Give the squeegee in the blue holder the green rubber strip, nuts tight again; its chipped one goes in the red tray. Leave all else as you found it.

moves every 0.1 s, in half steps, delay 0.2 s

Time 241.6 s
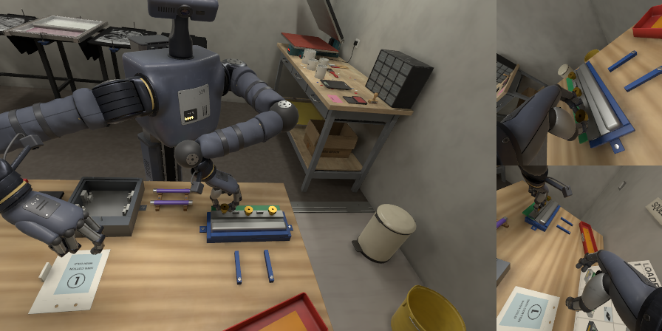C537 R432615323500600500600500493063t515508625i524586625m506586625r490540566l478539560e352597369 L502645383501600500402501481020t515470624i524436625m506434625r490457556l478458551e539583424

L497504500501500501500
L497508500
L499508501
L499508501
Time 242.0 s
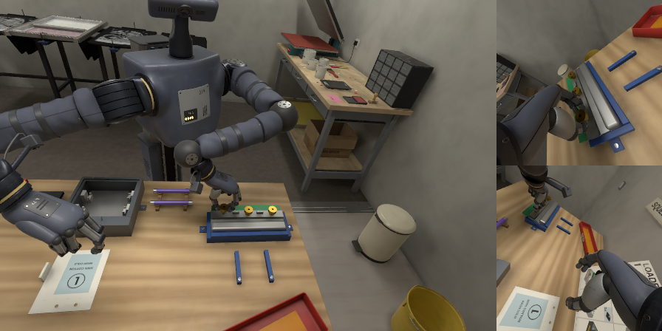C537 R432615323500600500600500493063t515508625i524586625m506586625r490540566l478539560e352597369 L502645383500600501402500481020t515470624i524436625m506434625r490457556l478458551e539583424

L500508500
L500510500
L500510500
hold
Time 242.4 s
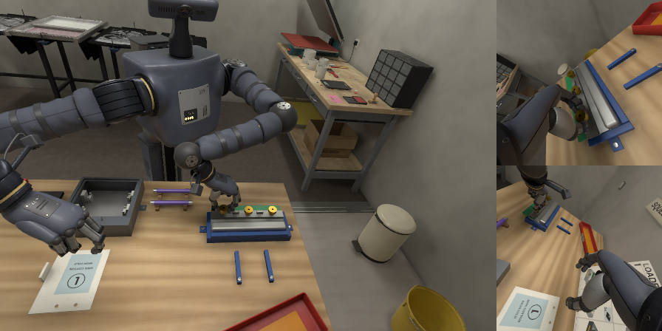C537 R432615323500600500600500493063t515508625i524586625m506586625r490540566l478539560e352597369 L502647383500600501402500481020t515470624i524436625m506434625r490457556l478458551e539584424

hold
L499502501500546500500t501490497i499504499m500507497e522518515
L500502500499590501500t501488497i499505499m500508497e551536537
L501502501499610501500e562542551
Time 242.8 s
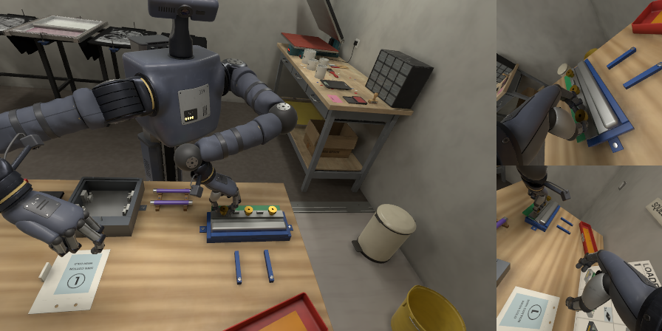C537 R432615323500600500600500493063t515508625i524586625m506586625r490540566l478539560e352597369 L502648383500600501401500484020t515470624i524436625m506434625r490457556l478458551e540586425

L500502500499612501500e570542563
L500502500500612500500
L500502500500612500500t500490497i499503499m500506498e574494576
L500502500500612500500t500488497i499504499
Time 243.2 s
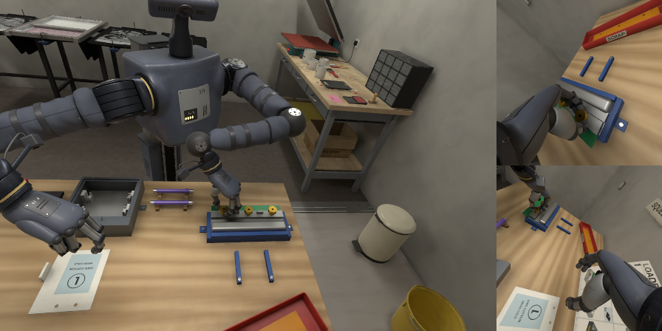C537 R432615323500600500600500493063t515508625i524586625m506586625r490540566l478539560e352597369 L501648383499600501420499559019t515470624i524436625m506435625r490457556l478458551e554592437

L500502500500612500500
L501502499499610501500e550464572
L501502499500608503500
L501502499500594503500
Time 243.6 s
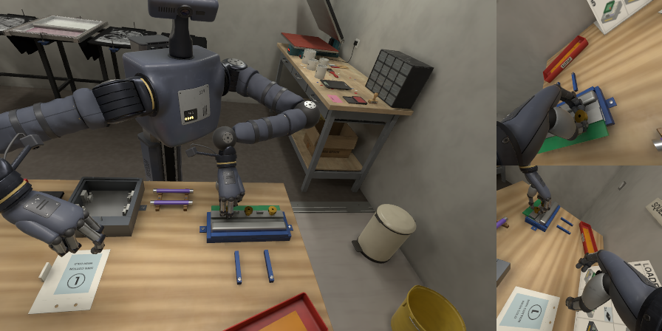C537 R432615323500600500600500493063t515508625i524586625m506586625r490540566l478539560e352597369 L501648384501600501489499599019t515470624i523437625m506435624r490457556l478458551e567587453

L500502497499578501500
L500502497500568500500
L500502497501566501500
L498502496501566501500
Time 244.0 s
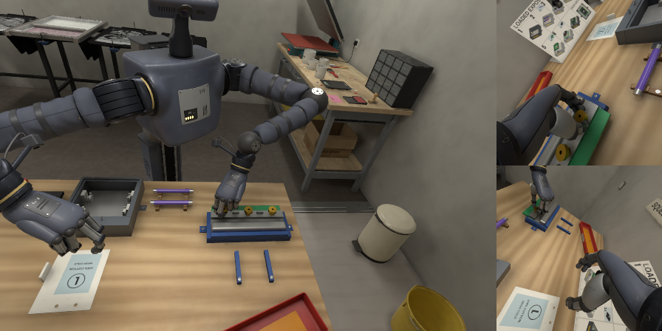C537 R432615323500600500600500493063t515508625i524586625m506586625r490540566l478539560e352597369 L502648384501600500551499586019t515471624i523437625m506435624r490457556l478458551e570579458

L498502496501566501500t499486496e494544489
L497502497501570501500e488584486
L497502497501586501500e475590471
L497502497503602503500
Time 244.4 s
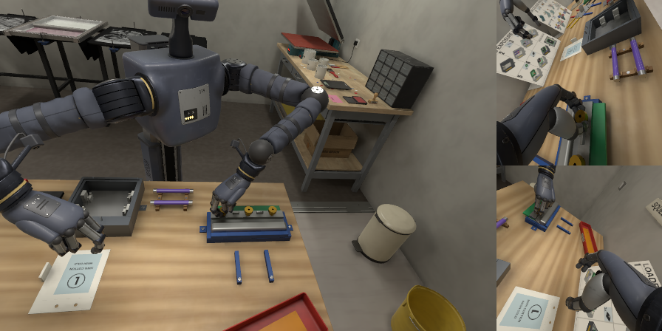C537 R432615323500600500600500493063t515508625i524586625m506586625r490540566l478539560e352597369 L502648383501600500585499552019t516471624i523437625m506436624r490457556l478458551e569587456

L497502497503610503500
L496502499501612501500e438506420
L496500499503614500500
L494500500503614500500t497487496i500504499
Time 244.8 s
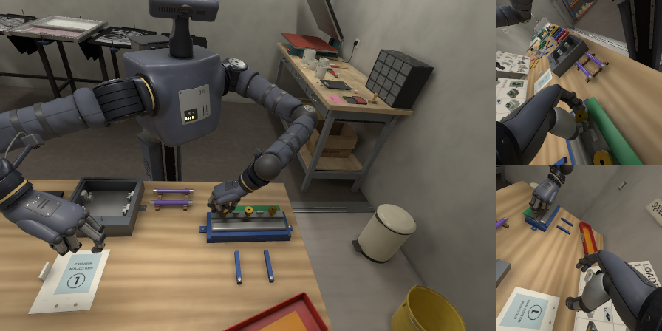C537 R432615323500600500600500493063t515508625i524586625m506586625r490540566l478539560e352597369 L502648383500600499598499482019t516470624i523436625m506435624r490457556l478458551e559595443

L493500499503614500500e420484424
L494500500503614500500
L493500502503614500500e429476444
L493500502501614499500
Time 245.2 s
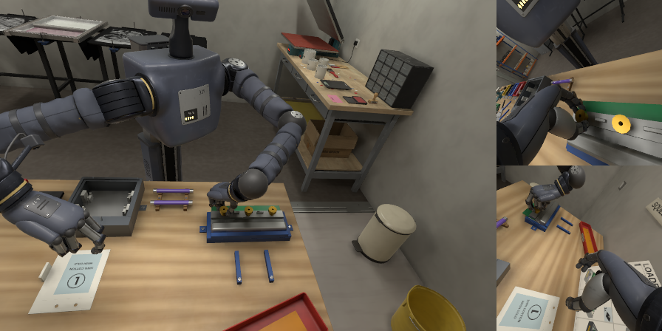C537 R432615323500600500600500493063t515508625i524586625m506586625r490540566l478539560e352597369 L502648383500600499554499416019t516470624i524436625m506435625r490457556l478458551e544592428

L493500502501614499500e452472469
L494500503503604497500
L494500503503564497500
hold
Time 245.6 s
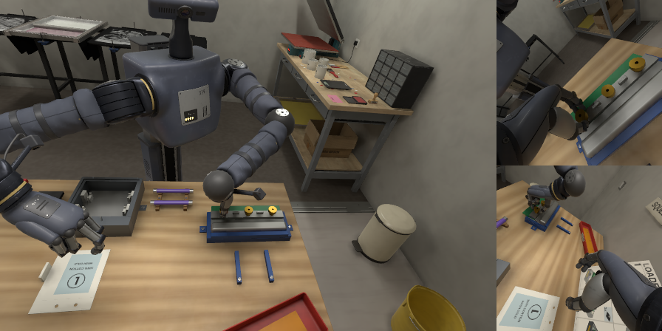C537 R432615323500600500600500493063t515508625i524586625m506586625r490540566l478539560e352597369 L502648383499600499476499403019t516470624i524436625m506435625r490457556l478458551e535587422

hold
Lt497489497
Lt499495498i500502499m500503499
Lt501500500i500499500m500499500
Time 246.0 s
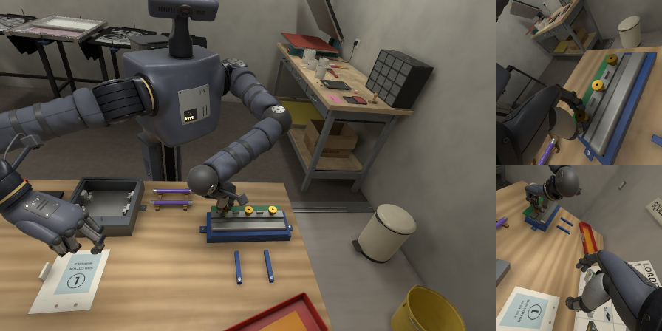C537 R432615323500600500600500493063t515508625i524586625m506586625r490540566l478539560e352597369 L502648383500600500458500409019t515470624i524436625m506435625r490457556l478458551e534586422

L497498503501498501500t500502500i500498500m500498500
L500496503501492501500t500503500i500497500m500497500
L503498503500454500500t499504500i500496500m500496500e512508508
L501500501500410500500t499505500i500496500r500502502l500501502
L501502501500388500500i500497500r500501504l500501503e537522524
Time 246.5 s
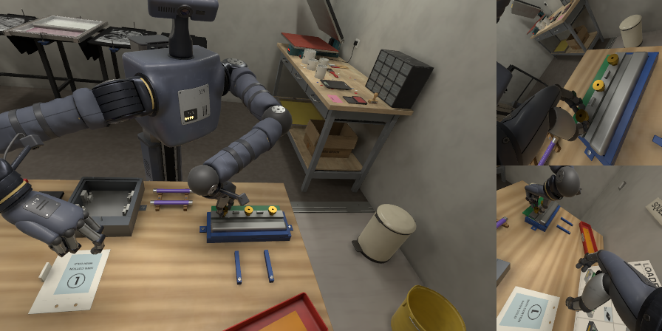C537 R432615323500600500600500493063t515508625i524586625m506586625r490540566l478539560e352597369 L502647383500600500464500407025t516473624i524433625m506432625r490457556l478458551e535587422

L501502501501386501500i500498500r500502507l501502506
L501500501501386501500m500499500l500501504e562518545
L500500503500386500500r500500504l500500503
L501500501500386500500r500500502l500500502
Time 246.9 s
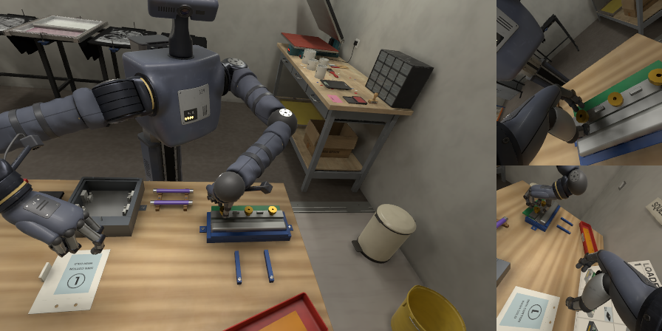C537 R432615323500600500600500493063t515508625i524586625m506586625r490540566l478539560e352597369 L502647383500600500541500409033t515477624i524429625m506429625r490459561l478460555e545592429

L501500501500386500500r500500502e574512576
L501502501500386500500
L499500501499388501500r500501501l501500501e566494584
L499500501499396501500r500501501
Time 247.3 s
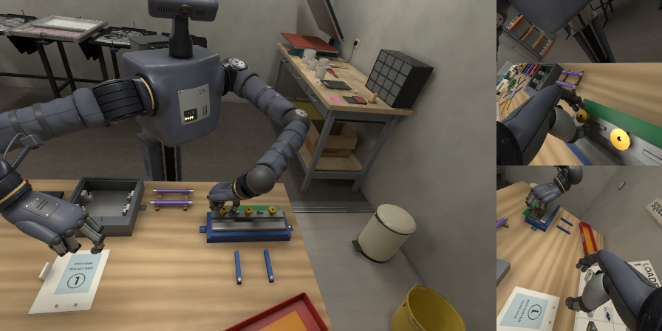C537 R432615323500600500600500493063t515508625i524586625m506586625r490540566l478539560e352597369 L502647383500600500592500460033t515477624i524429625m506428625r490459564l478460558e557594440

L499500501500404500500e544456561
L499502501500412500500r500500501l500501501
L500500500500420500500
L499502501500428500500
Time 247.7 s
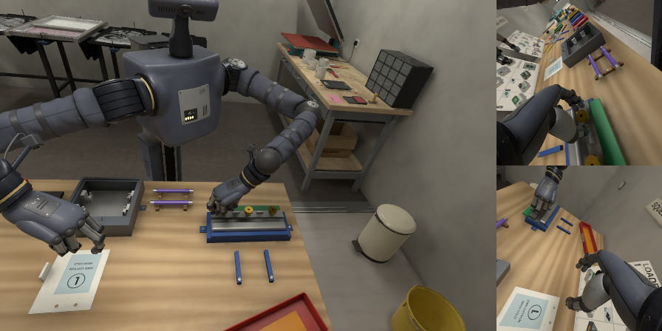C537 R432615323500600500600500493063t515508625i524586625m506586625r490540566l478539560e352597369 L502647383500600501590499543033t515477624i524429625m506428625r490460566l479460559e569587456

L499502504500428500500e509512520
L497502503500424500500e503552514
L500502500500418500500
L503500497499410499500
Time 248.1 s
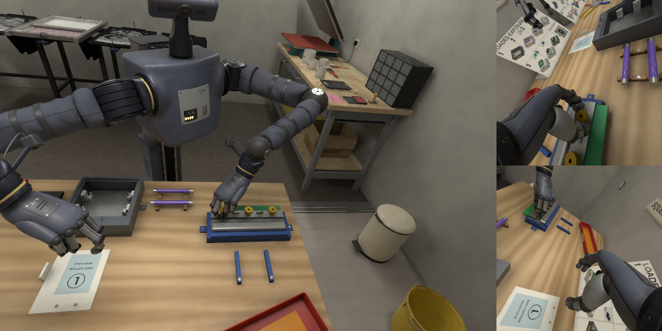C537 R431615323500600500600500493063t515508625i524586625m506586625r490540566l478539560e352597369 L502648384500600501556499583033t515477624i524429625m506428625r490460566l478461560e571588460

L500500497499400499500
L500500497500392500500
L500502497500388500500e443536424
L499502499501386499500
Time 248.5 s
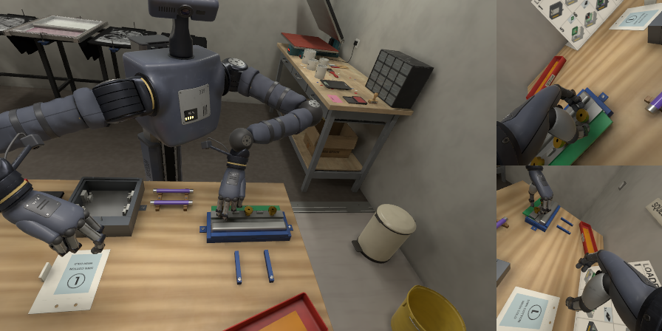C537 R432615323500600500600500493063t515508625i524586625m506586625r490540566l478539560e352597369 L502647384499600501491499600033t515477624i524429625m506428625r490460566l478461560e566596453

L499502499503384497500e425504410
L500502500503386497500e425486416
L500502500503388497500e428454421
L499502501503388497500e434424430
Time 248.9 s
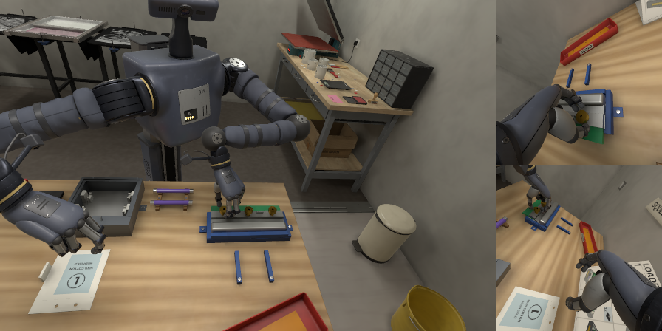C537 R432615323500600500600500493063t515508625i524586625m506586625r490540566l478539560e352597369 L502647383498600500421499561033t515477624i524429625m506428625r490460566l478461560e552599436

L501500501503386497500e437416441
L501500501501404499500t500494500i499506500m500506500e449446460
L500502500501446499500t500489500i499511500m500511500
Lt500492500i500508500m500508500e490494493
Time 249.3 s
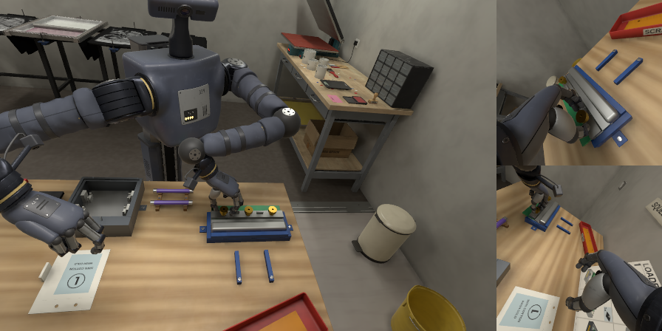C537 R432615323500600500600500493063t515508625i524586625m506586625r490540566l478539560e352597369 L502647383500600500401500485033t515477624i524429625m506429625r490460566l478461560e539585424

L502504504501498501500t500496499i500500499m500501499r500500499
L501502501501518501500t500491497i499501499m500502498r500500497l501499498e507502504
L501504501501560501500t500486496i499503499m500504498e529516519
L501502501499596501500t500487496r500500497l501500497e548526534
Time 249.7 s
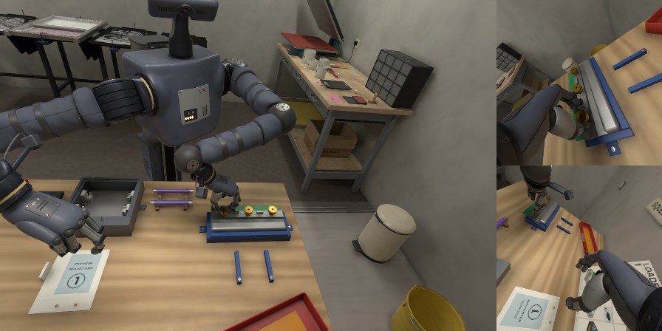C537 R432615323500600500600500493063t515508625i524586625m506586625r490540566l478539560e352597369 L502647383500600500405500470021t516472625i524436625m506435625r490460566l478461560e538585423

L503502503499612501500t500487496i499506498m499506498r500500497l500500498e561538549
L504502501499616501500r500500497l500500498e567532560
L503502500499616499500r500500497l500500498
L501502501497616500500i500505499r500500497l501499498e574488576
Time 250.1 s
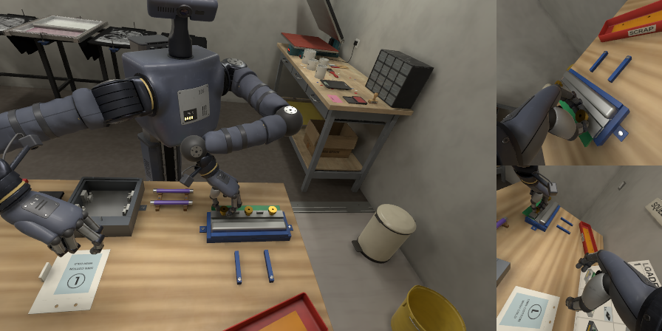C537 R432615323501600500600499493063t515508625i524586625m506586625r490540566l478539560e352597369 L502648383499600501408499538019t516470624i523436625m506435625r490460562l479460556e550591433

L501500501499616501500
L503500500499616501500r500499497l500499498
L503502500497614500500e552464576
Re500500500 L501502501499606501500
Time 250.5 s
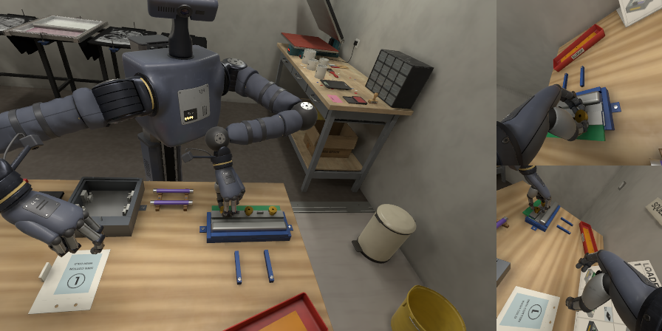C537 R431615323500600500600500493063t515508625i524586625m506586625r490540566l478539560e352597369 L502648384499600501456499590019t516470624i524436625m505436624r490460559l479460554e562589445

L501502499499590501500t498487497r499499499l500499498
L501500499499576501500
L501500499499570501500
L503502497499566501500m501505498r500498499
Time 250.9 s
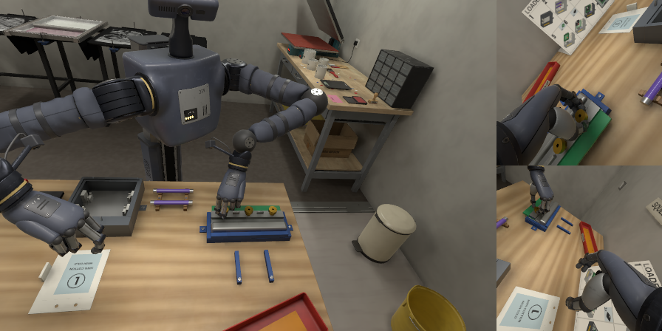C537 R432615323500600500600500493063t515508625i524586625m506586625r490540566l478539560e352597369 L502648384500600501536499593019t516470624i524437625m505435624r490459557l478459552e570578457

L501500496499564501500
L501500496499564501500e500550497
L500502497499568501500e496596496
L500500497501584501500e481610482
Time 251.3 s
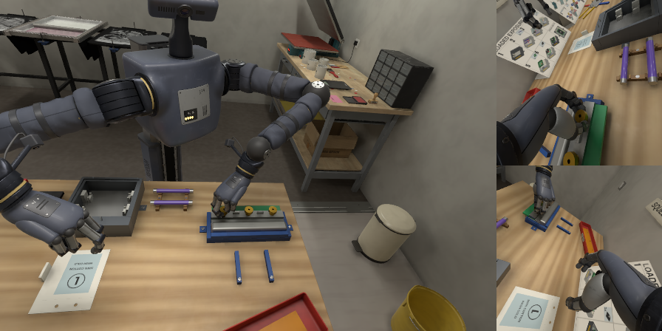C537 R432615323500600500600500493063t515508625i524586625m506586625r490540566l478539560e352597369 L502648384501600500575499566019t515470624i524437625m507435625r490457556l478458551e570579457

L499500499501598501500
L499502499501608501500
L497502497499614501500
L496500499499616501500e433498417
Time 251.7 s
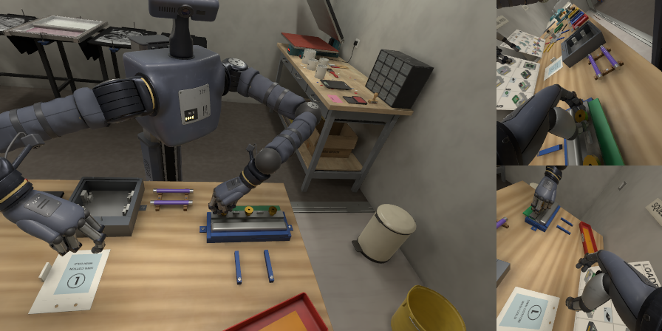C537 R432614323500600500600500493063t515508625i524586625m506586625r490540566l478539560e352597369 L502648384500600500598500519019t515470624i524436625m507435625r490457556l478458551e566594452

L496500499500616500500
L497500500501616499500e421478420
L496500502501616499500
L496500502501616499500
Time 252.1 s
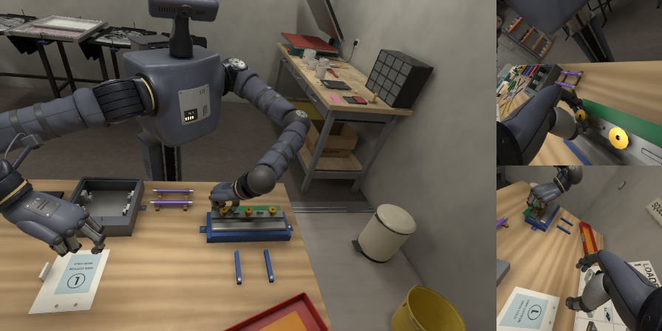C537 R432615323500600500600500493063t515508625i524586625m506586625r490540566l478539560e352597369 L503648383499600499574500432019t515470624i524437625m507435624r490457556l478458551e549594432

L497500503500616500500e441476455
L497500503500616500500t500487496
L497500503500608497500e467464477
L497500503500570497500
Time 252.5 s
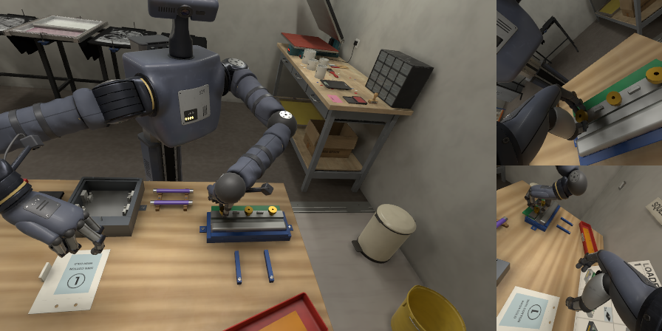C537 R432615323500600500600500493063t515508625i524586625m506586625r490540566l478539560e352597369 L502648383498600500499500400019t515470624i524437625m507435624r490457556l478458551e537589423

hold
hold
hold
Lt500490497i499504499m500504499
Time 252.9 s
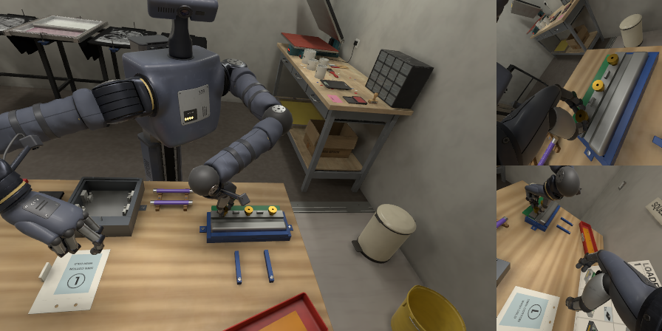C537 R432615323500600500600500493063t515508625i524586625m506586625r490540566l478539560e352597369 L502648383499600500459500409019t516470624i524437625m507435624r490457556l478458551e535586422

L499500501t500497499i500501500m500501500
L499498501t500501500i500499500m500499500
L499498501500492500500t500502500i500498500m500498500
L499498501500452500500t500503500i500497500m500497500
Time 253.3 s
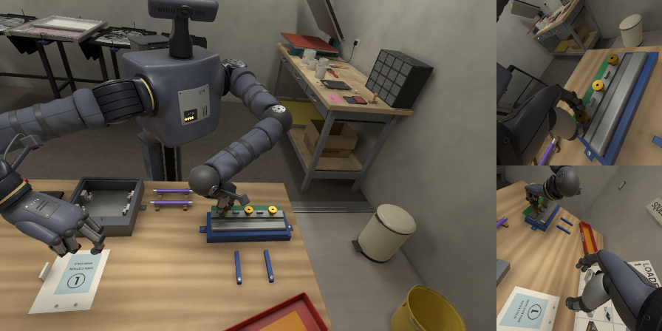C537 R432615323500600500600500493063t515508625i524586625m506586625r490540566l478539560e352597369 L502648383499600500459500409021t516471624i524436625m507434625r490457556l478458551e535586422

L501500501500410500500t500504500i500496500m500496500e522520512
L503502500500390500500t499505500i500495500r500502504l500502504
L503502500500386500500m500498500r500501503l500501503e549522533
L501500501500386500500m500498500r500502507l501502506
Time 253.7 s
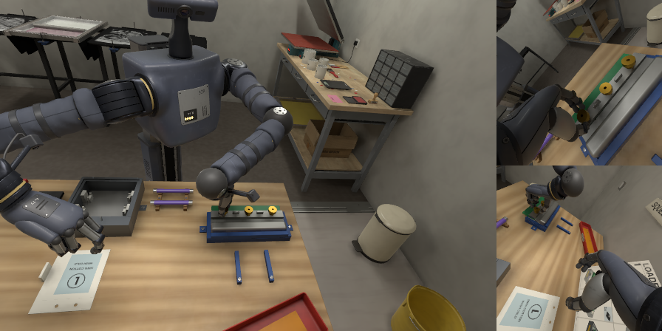C537 R431615323500600500600500493063t515508625i524586625m506586625r490540566l478539560e352597369 L502647383499600500501500400029t516475624i524432625m507431625r490457556l478458551e539589424

L500500503500386500500r500501504e571520559
L500502503500386500500r500500504l500500503
L501502501501386501500r500500502l500500502e574510576
L501500501500386500500r500500502l500500502
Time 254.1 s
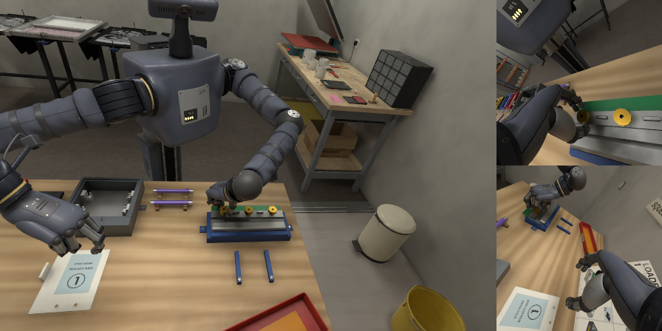C537 R432615323500600500600500493063t515508625i524586625m506586625r490540566l478539560e352597369 L502647383500600500575500434034t515478624i524429625m507428625r490459563l479461557e553594436

L501500501500388500500
L499500501499396501500r500501501e555484576
L500502500497404500500r500501501e543458560
L500502500499412499500
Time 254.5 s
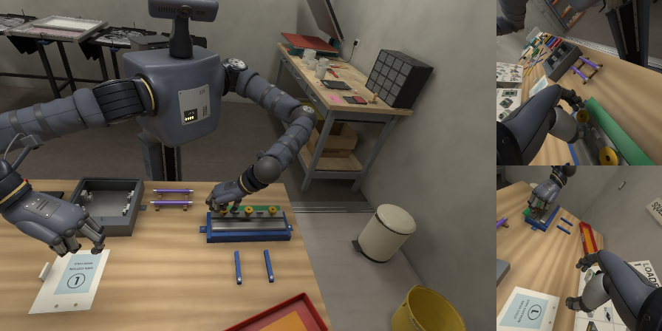C537 R432615323500600500600500493063t515508625i524586625m506586625r490540566l478539560e352597369 L502647383500600501600500501034t515478624i524429625m507428625r490459565l478461559e563594448

L499500501500420500500r500500501e518444525
L499500501500428500500e512462519
L499502501500428500500e508508515
Re500500500 L497502503500424500500e503548514
